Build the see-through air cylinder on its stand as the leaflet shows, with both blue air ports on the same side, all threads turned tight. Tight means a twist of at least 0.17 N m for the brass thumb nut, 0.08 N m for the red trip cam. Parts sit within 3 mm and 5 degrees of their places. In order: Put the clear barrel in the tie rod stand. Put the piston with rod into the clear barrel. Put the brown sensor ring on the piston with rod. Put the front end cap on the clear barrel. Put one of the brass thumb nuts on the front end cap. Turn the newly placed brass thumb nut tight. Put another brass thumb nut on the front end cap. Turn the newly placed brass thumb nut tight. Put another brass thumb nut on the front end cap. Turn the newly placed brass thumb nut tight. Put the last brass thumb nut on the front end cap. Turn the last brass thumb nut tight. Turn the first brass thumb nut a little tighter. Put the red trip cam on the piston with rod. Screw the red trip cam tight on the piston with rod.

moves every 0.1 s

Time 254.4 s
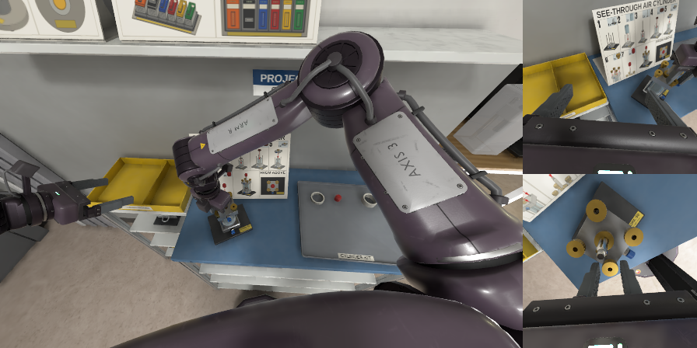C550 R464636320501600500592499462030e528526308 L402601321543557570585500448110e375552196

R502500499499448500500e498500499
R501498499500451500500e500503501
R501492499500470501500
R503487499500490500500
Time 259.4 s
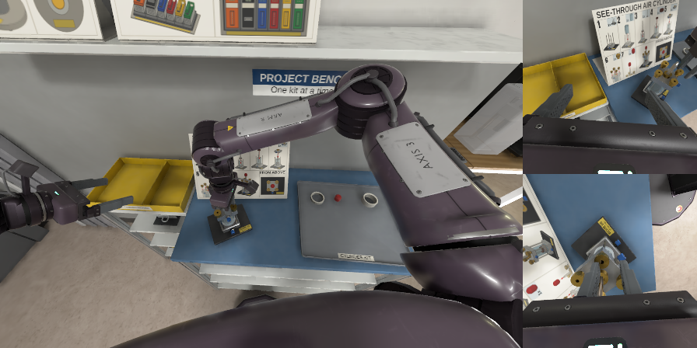C550 R474632322500600500480500402030e543536316 L401601321543557570585500448110e374552196

R479499490e476498494
R479501496
R484503501
R492507501
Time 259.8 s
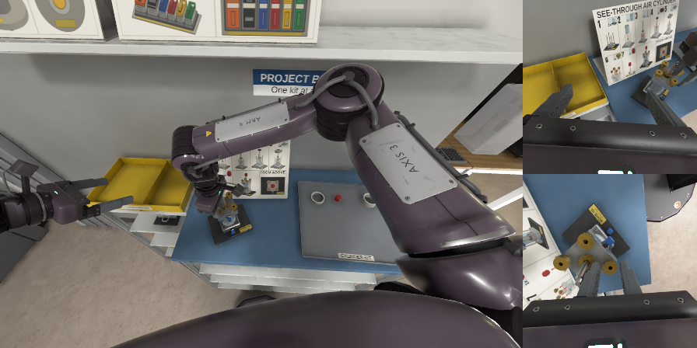C550 R465633320501600500480500402030e534536314 L402601321543557570585500448110e375552196

R498509500
R501508499
R502506499
hold
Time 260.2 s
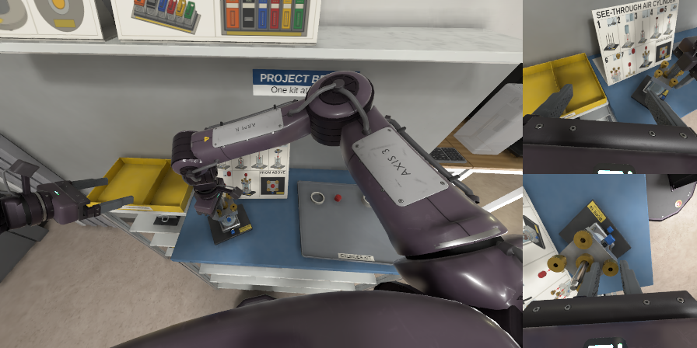C550 R464636320501600499480500402030e532538314 L402601321543557570585500448110e375552196

hold
R501499499501500501470
hold
hold
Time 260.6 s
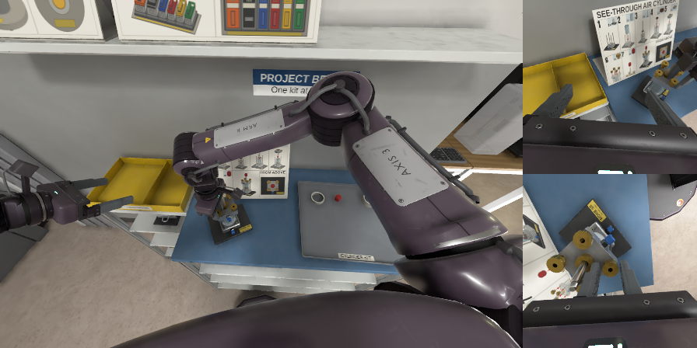C550 R464636320500600500480500402026e533538314 L402601321543557570585500448110e375552196

hold
hold
hold
R502499500500504500500
R501499500500523500500
